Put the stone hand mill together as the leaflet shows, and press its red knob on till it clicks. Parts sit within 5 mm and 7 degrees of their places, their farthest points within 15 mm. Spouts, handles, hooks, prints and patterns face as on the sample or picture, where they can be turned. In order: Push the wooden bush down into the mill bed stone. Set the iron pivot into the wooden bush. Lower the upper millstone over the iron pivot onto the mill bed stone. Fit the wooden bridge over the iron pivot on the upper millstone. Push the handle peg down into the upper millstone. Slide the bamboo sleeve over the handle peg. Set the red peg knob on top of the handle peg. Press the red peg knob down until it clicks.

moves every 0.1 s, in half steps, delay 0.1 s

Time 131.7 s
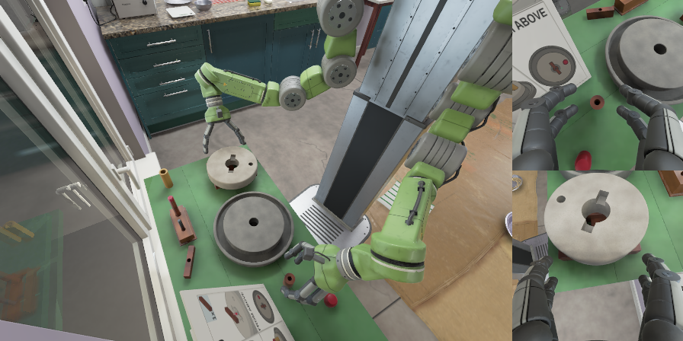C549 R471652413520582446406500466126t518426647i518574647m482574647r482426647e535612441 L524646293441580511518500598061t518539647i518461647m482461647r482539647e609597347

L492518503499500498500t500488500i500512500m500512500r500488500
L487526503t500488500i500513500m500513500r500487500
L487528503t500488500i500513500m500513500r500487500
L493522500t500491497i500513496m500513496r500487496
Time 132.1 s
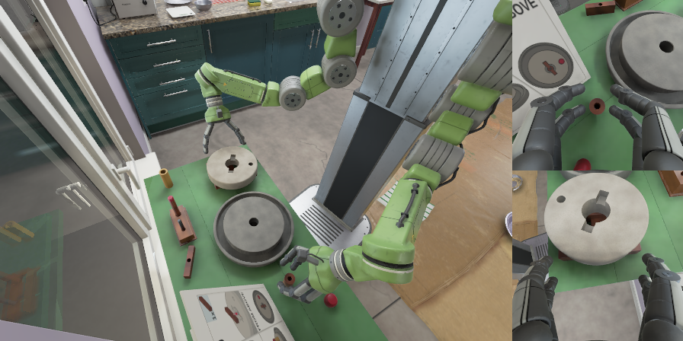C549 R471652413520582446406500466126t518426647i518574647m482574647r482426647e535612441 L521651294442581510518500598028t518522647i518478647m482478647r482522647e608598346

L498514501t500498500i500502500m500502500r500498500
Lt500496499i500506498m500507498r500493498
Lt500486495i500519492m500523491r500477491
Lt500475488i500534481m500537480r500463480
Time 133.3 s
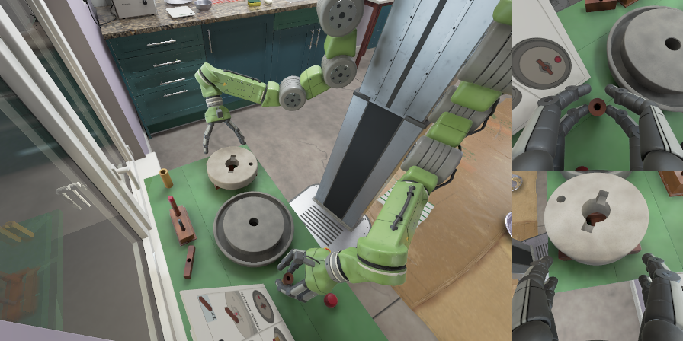C549 R471652413520582446406500466126t518426647i518574647m482574647r482426647e535612441 L521653294442581510518500598020t518518646i518482647m482481647r482520647e607599346

Lm500504499
L503492500r500495499
L503480500m500505499
L496460508r500495498
L487438523500504500500m500506498r500495498e495492504
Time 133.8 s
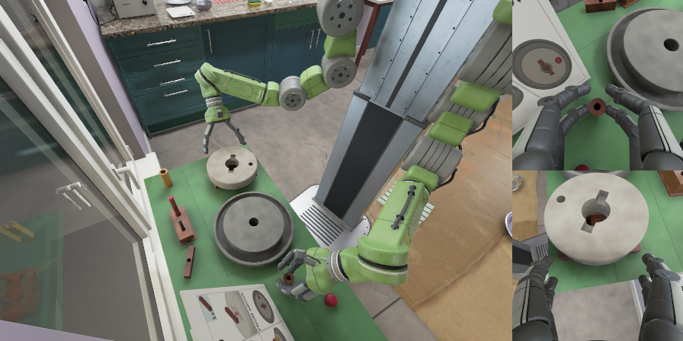C549 R471652413520582446406500466126t518426647i518574647m482574647r482426647e535612441 L521651294442581510518500598020t518518647i518482647m482481647r482519647e607598346

L478424540500508500500r500494498e492496503
L471420555500510500500e488496504
L462432569500514500500m500506498r500494498
L453456584502518499500m500507498
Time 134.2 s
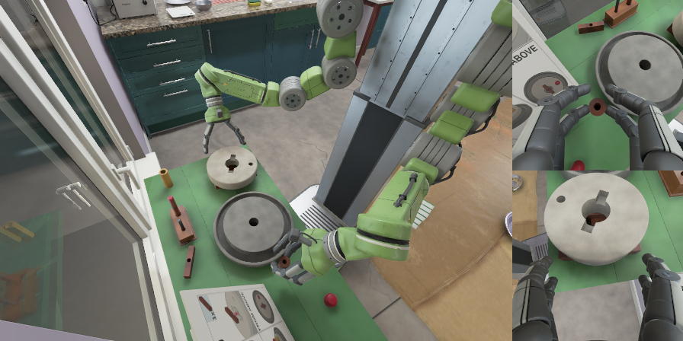C549 R471652413519582446406500466126t518426647i518574647m482574647r482426647e535612441 L516635303443581513523501597020t518518647i518482647m482481647r482519647e606596349

L448478590503518500500r500493498
L448498593501518502500
L451514591500518500500
L457526581500516500500m500508497r500492497
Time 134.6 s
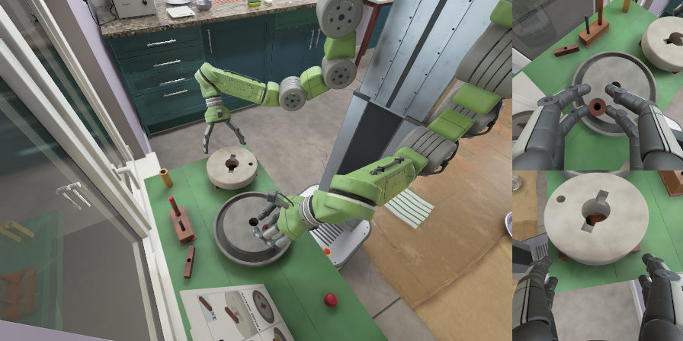C549 R471652413520582446406500466126t518426647i518574647m482574647r482426647e535612441 L506631320445581520534500594020t518518647i518482647m482481647r482519647e603595351

L469532559501512502500
L485528529
L497520510m500508497
L501508502m500509497r500491497
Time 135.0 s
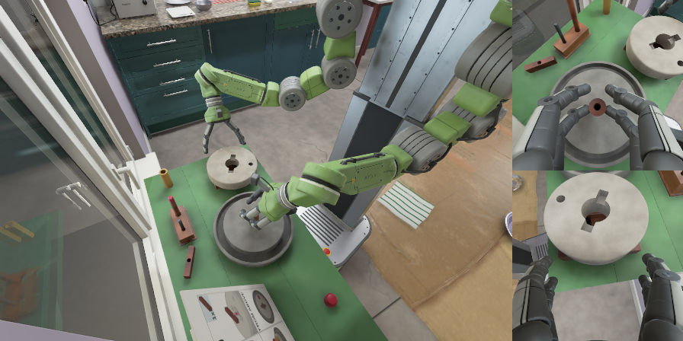C549 R471652414520582446406500466126t518426647i518574647m482574647r482426647e535612441 L499637333447581524542500591020t518518647i518482647m482481647r482519647e600597353

L503502500
L503500500500502500500
hold
Lm500510497
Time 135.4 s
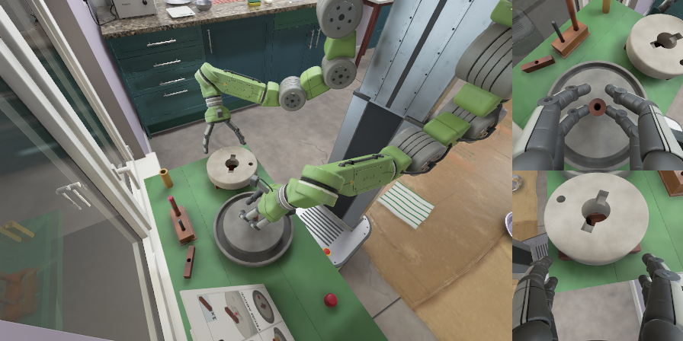C549 R471652414520582446406500466126t518426647i518574647m482574647r482426647e535612441 L498639333447581525543500590020t518518647i518482647m482481647r482519647e600598353

Lr500490497
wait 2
L504500499501500502500
L504504499m500511497r500489497
L504508499
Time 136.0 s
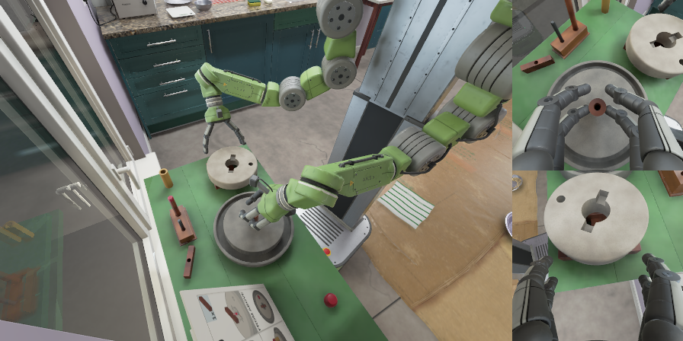C549 R471652414520582446406500466126t518426647i518574647m482574647r482426647e535612441 L499639333447581525543500590020t518518647i518482647m482481647r482519647e600598353

L503512500
L503514500
L503516500m500511496r500488496
L503516500
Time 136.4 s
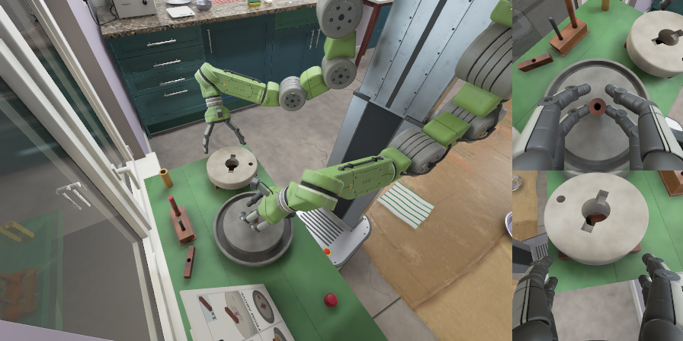C549 R471652414520582446406500466126t518426647i518574647m482574647r482426647e535612441 L499641333447581525543500590020t518518647i518482647m482482647r482519647e601599353

L503516500m500511496
L502512499
L502510499m500512496
hold
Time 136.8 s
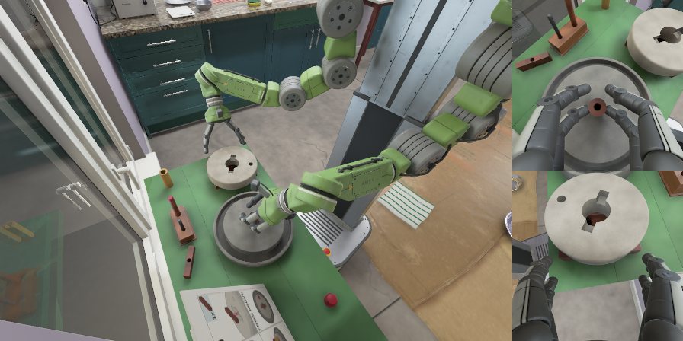C549 R471652414520582446406500466126t518426647i518574647m482574647r482426647e535612441 L499643333446581525543500590020t518518647i518482647m482482646r482519647e600599353

Lr500487496e503522500
Lm500512497e503522500
hold
hold
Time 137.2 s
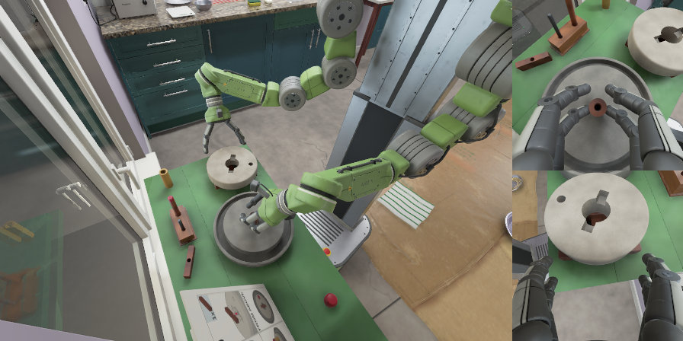C549 R471652414520582446406500466126t518426647i518574647m482574647r482426647e535612441 L499643333446581525543500590020t518518647i518482647m482482646r482519647e600601352

L503514500r500486496
L503522500
L504532499
L504536499
